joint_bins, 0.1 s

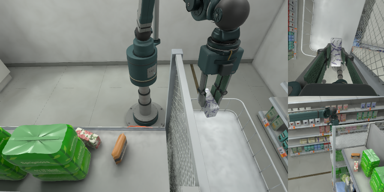R joints 27 26 96 -1 83 8, 872 -428 141, 10 -7 -99, -56 -83 0, 37. Torso joints 323. Camera 1020 -875 619, -52 44 -74, 68 73 -4

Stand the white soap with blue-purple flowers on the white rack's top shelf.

129 137 126 127 128 137 49 128
